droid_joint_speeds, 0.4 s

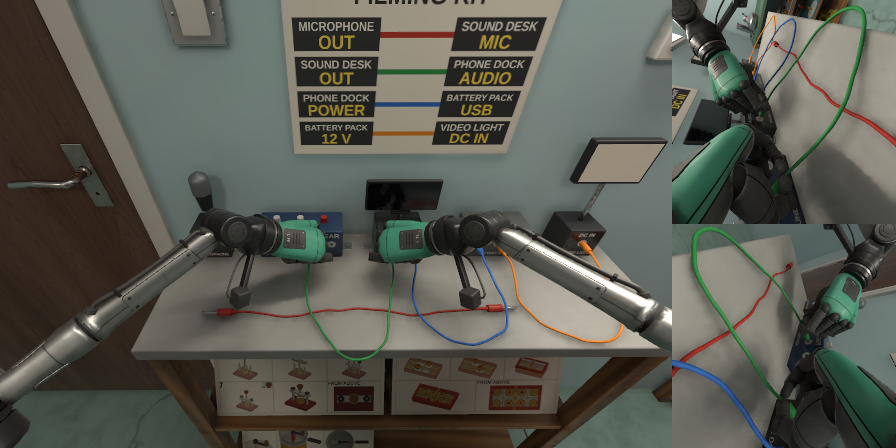R joints 53 43 -59 90 80 -42 -70, 587 -109 32, 56 4 -83, 1 100 5, 0, tips 17 37 107, 19 54 109, 6 44 66, -10 42 59, -21 41 53. L joints 47 31 -48 89 65 -50 -66, 586 51 33, 55 -4 -83, -1 100 -5, 0, tips 18 -36 107, 19 -53 109, 7 -44 66, -10 -42 59, -22 -40 54. Torso joints 282. Base. Head 0 34. Camera 126 0 498, 78 0 -63, 0 -100 0

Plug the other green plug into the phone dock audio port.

[0.06, -0.07, -0.01, -0.14, 0.07, -0.02, -0.09, 1.00, 0.001, 0.012, -0.006, 0.002, -0.011, -0.008, 0.000, 0.003, -0.007, 0.000, 0.002, -0.005, -0.001, 0.002, -0.004, 0.06, -0.06, 0.00, -0.14, 0.05, -0.01, -0.08, 1.00, 0.001, -0.015, -0.009, 0.003, 0.012, -0.009, 0.002, -0.001, -0.005, -0.001, -0.001, -0.006, -0.001, -0.003, -0.006, -0.001, 0.000, 0.000, 0.000, 0.00, 0.00]
